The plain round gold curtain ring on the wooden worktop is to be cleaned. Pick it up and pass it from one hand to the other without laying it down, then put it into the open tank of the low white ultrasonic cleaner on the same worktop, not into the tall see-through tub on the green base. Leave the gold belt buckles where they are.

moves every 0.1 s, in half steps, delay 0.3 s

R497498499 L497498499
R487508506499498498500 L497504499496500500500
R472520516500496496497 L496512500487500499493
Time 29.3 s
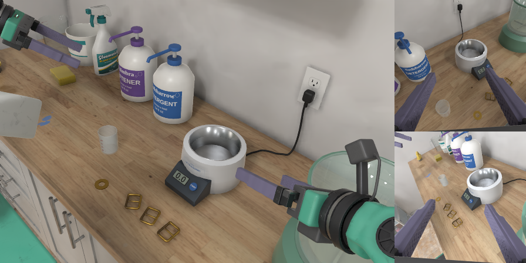C539 R528597342461544581590537523080e519620252 L437589422584552515521494402080e356622402

R456532530499494494500 L492520501480500498500
R445542539499492492500 L490524502473500498489
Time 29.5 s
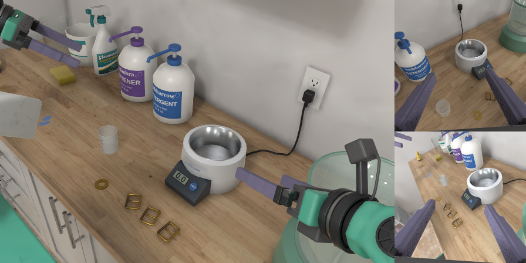C539 R526598344460544580590536524077e519620252 L437590422584552514521491403080e357623402

R436550545498492490500 L491528504469500498500
R429554548497490488495 L491530504466502497495
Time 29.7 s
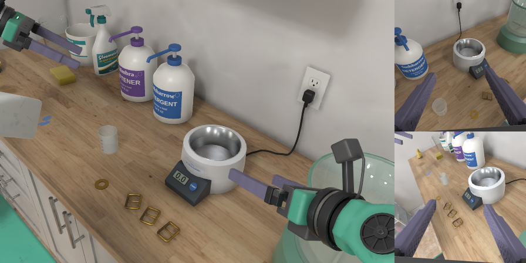C539 R521602347460546579590534526077e518621252 L436592422585552509521483404069e358625402

R427556549499490487500 L490530502464502498500
R427554549500490489500 L490532502464500498495
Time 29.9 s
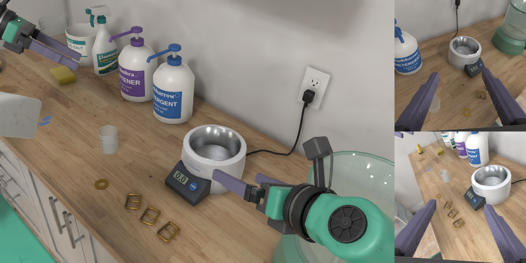C539 R514608353459548577591531529072e518622252 L435596423585552502520471407064e359628402

R427556549498490490500 L490530502465500500500
R427556549497490488496 L490530502465500500496
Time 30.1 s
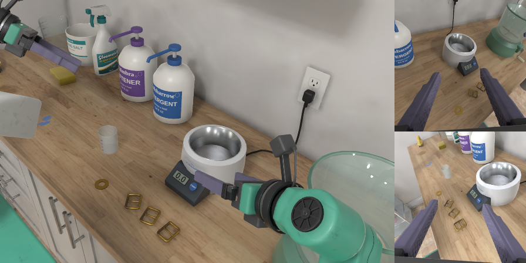C539 R508613357459550576591528531072e519625254 L435598423586552496519461410064e360631402

R428556551499490487500 L492530501466500497500e501522491
R428556551499490487500 L490530502466500497495e493520488
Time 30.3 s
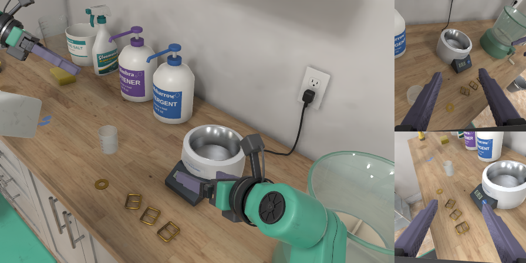C539 R498621364458553573591524535068e520628258 L433602424586550488519446418055e361634401

R427556549497490488500 L490528502464502498500e493516490
R429556548497490488495 L490528502464502498495e496514491
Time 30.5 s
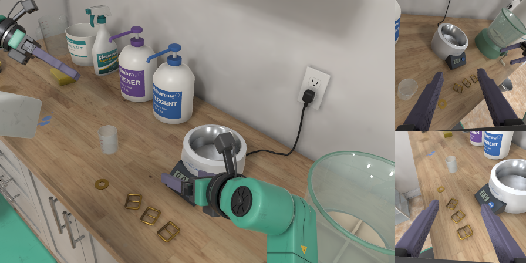C539 R491627370457556571590520539068e521631264 L433606424586547481519436426050e361637400

R430554550500490489500 L493528503464500498500e495516489
R430556550500490489500 L492528501464500498495
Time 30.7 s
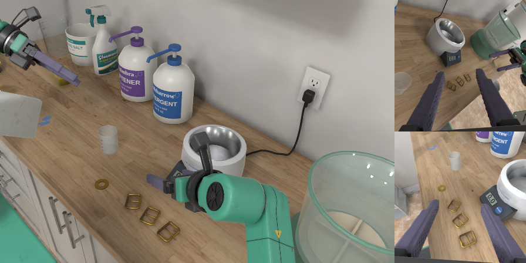C539 R485632374457558570590517541068e522634271 L432608425587544476518428432050e360638399

R430556550497490488500 L490528502467502499500
R430556550497492488496 L491528504467502499496e491508489
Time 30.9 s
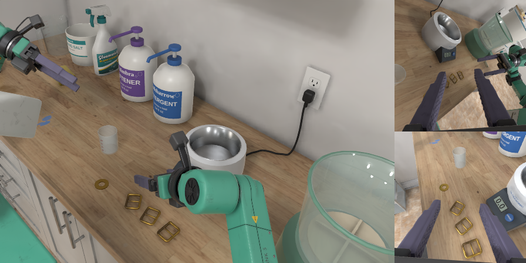C539 R475639381457560567588513546063e522636279 L431613426587538469517418446040e360640398

R430556550499492487500 L491528504464500498500e487506486
R429556548499490487500 L490526502464500498496
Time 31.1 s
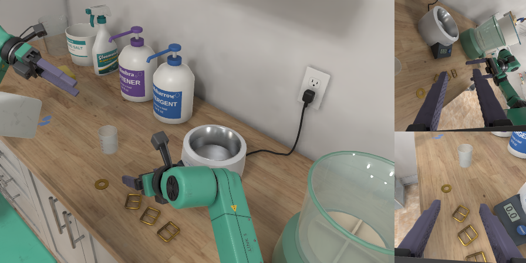C539 R469644385457562565587510548063e521638287 L430615426587535465516413454040e360643397

R436554545497490488500 L492524501469500498500
R445548539498492490497 L494522502471500499500
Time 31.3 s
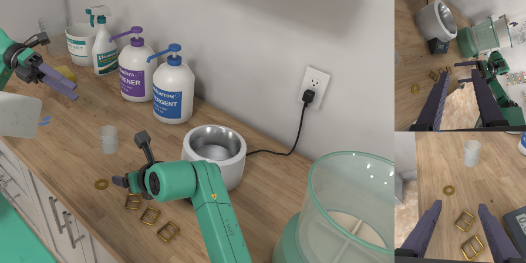C539 R460651392457565563585506552059e519640295 L428619427587527460515406469032e358643395

R453538533499494492500 L496518502476500500500
R462530527499496494500 L496514500482500499500
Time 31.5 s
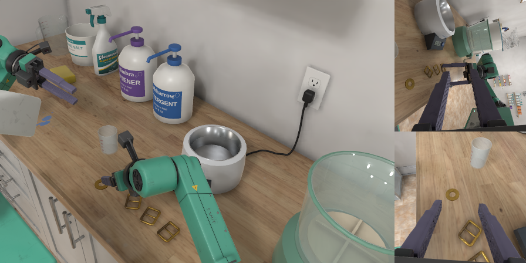C539 R454656396458567561584504554059e516641303 L428621428587523457515404478032e359645394

R477520517500498496500 L497508497488502498500
R491508504 L498502496496502500497
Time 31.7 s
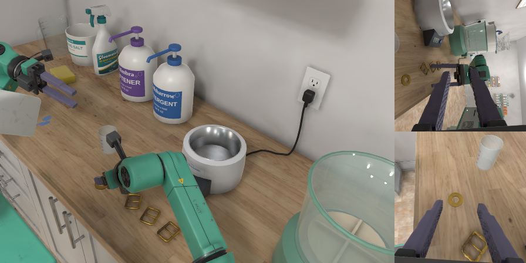C539 R448661401458569559582501557056e513642308 L427624429588518455514402489032e359646393

L500498496500500500497
R500498496 L502496495500500500497
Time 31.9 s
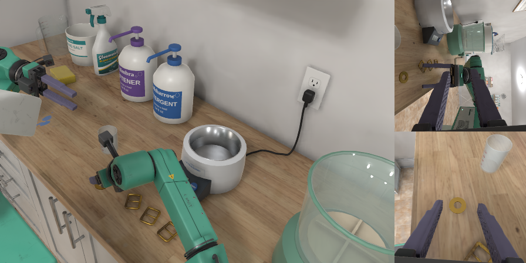C539 R446663403459570559582500557056e511642311 L427625429587516454514401492032e359647393

hold
hold
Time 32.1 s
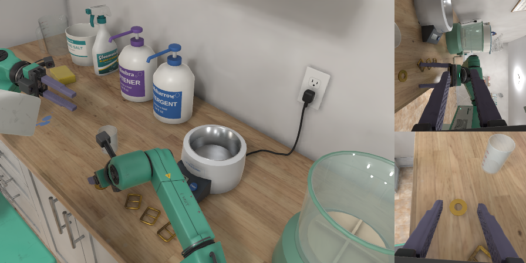C539 R446663403459569559582500557056e511642311 L427625429587515454514401493029e359647393

hold
hold
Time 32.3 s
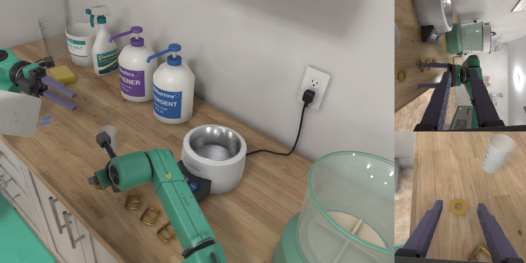C539 R446663402459569559582500557056e511642311 L427624428587515453514401493029e359647393

hold
R502496495 L499496494
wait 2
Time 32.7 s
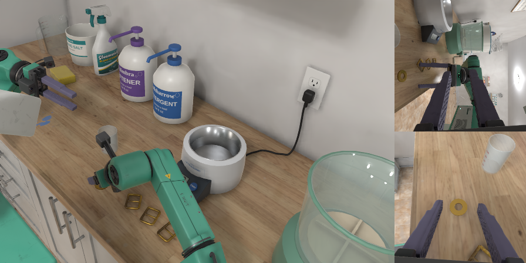C539 R446663403459569559582500557056e511642311 L427624428587515454514401493029e359647393

hold
R492514506500500500493
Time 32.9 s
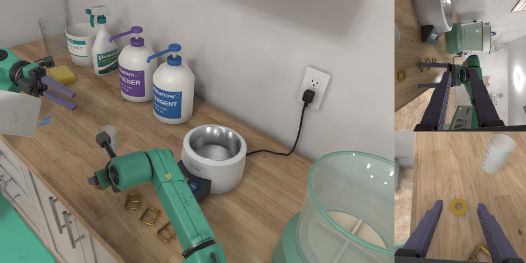C539 R446663402459569559582500557056e512642311 L427624428587515454514401493029e359647393

R483530516
R480538519
R485540515
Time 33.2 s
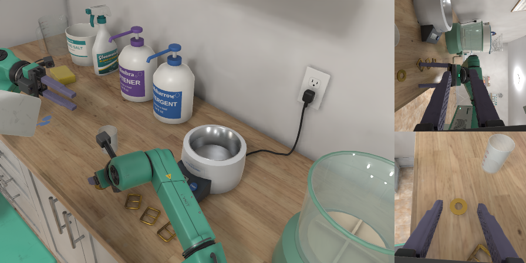C539 R445664403459570559582500557056e511643312 L427624428587515454514401493029e359647393

R492534506
R497524499 L502498495
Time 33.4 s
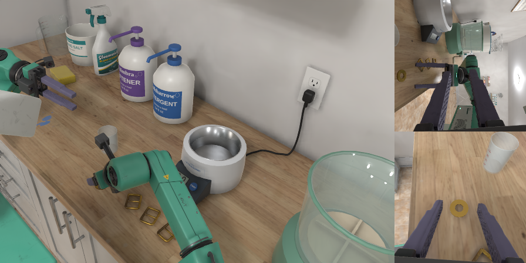C539 R443669406459570559582500557049e509644313 L427624428587515454514401493029e359647393

hold
R501504497
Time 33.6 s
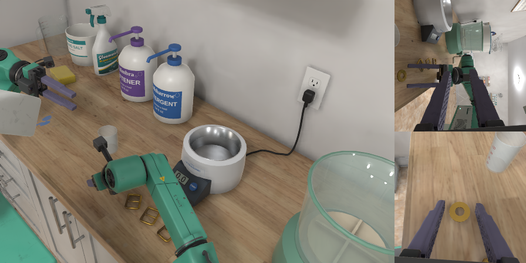C539 R442672407459570559582500557049e508646314 L427624428587515454514401493029e359647393

hold
R501504497499500498493
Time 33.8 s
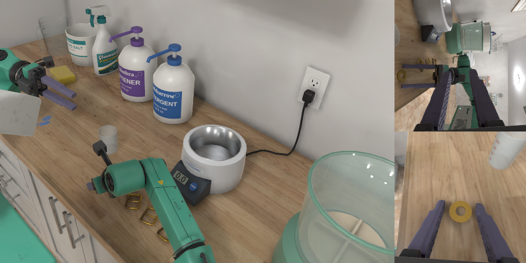C539 R442674407459569559582500557049e508646313 L427624428587515454514401493029e359647393

hold
hold
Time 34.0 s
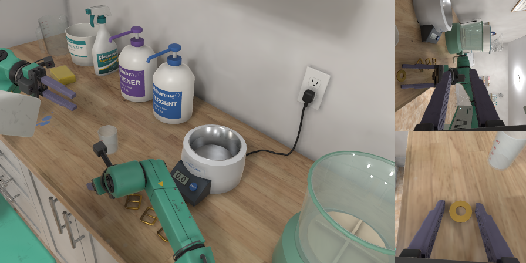C539 R442674407459569559582500557049e508646313 L427624428587515454514401493029e359647393

hold
R502504499499500498495
hold
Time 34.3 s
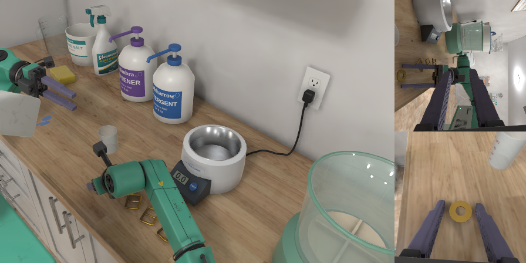C539 R442674407459569559582500557043e508646313 L427624428587515454514401493029e359647393

hold
R504504498499500498496
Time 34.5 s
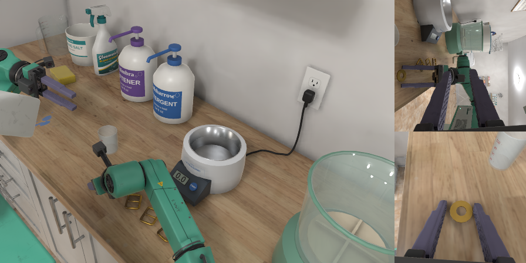C539 R442674406459569559582500557039e507646313 L427624428587515454514401493029e359647393

hold
R504504498499500498496
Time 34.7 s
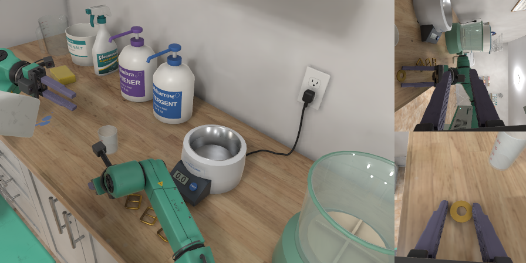C539 R442674406458569559582500557039e507646313 L427624428587515454514401493029e359647393

L501498497
hold
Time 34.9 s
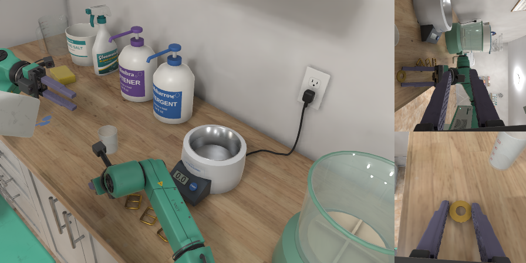C539 R442674406458569559582500558036e508646313 L427624428587515454514401493029e359647393

R504504500500502500493
hold
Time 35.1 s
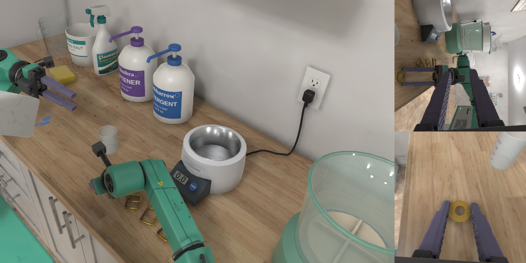C539 R442674406458569559582500558033e507646313 L427624428587515454514401493029e359647393

R502504499499500498500
R501504497
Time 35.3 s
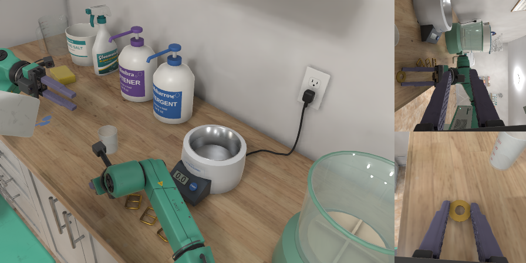C539 R442674407458569559582500557032e508646313 L427624428587515454514401493029e359647393

hold
hold
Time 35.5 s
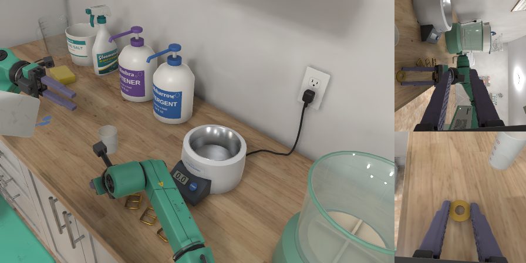C539 R442674407458569559582500558032e507646313 L427624428587515454514401493029e359647393

R504482498499500498490 L508500492
R506456499500498500500 L517500488
R508424503501492502500 L526502484
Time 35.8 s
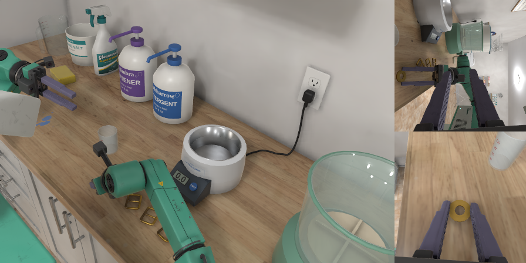C539 R442674407458569559582500558032e508646313 L427624428587515454514401493029e359647393

R513406505503488503500 L533504479
R520400507505480507500 L537506475
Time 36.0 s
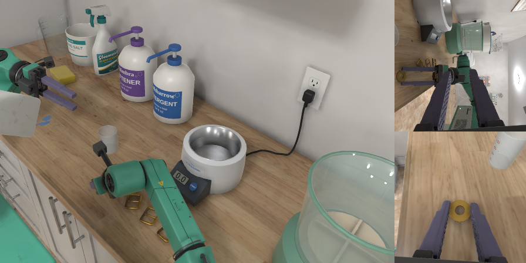C539 R442670407458569559582500558032e508645314 L429625427587515454514401493029e360648393

R526404510506472508500 L543506473
R530412513508466509500 L545506474
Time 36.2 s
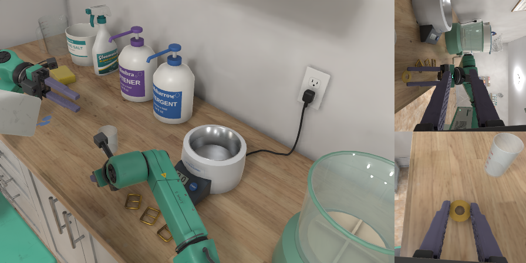C539 R443662408456569558580500561032e509641316 L431625426587515453514401493029e360649392

R530418513510466509500 L542506476
R530424513508468508500 L534504479
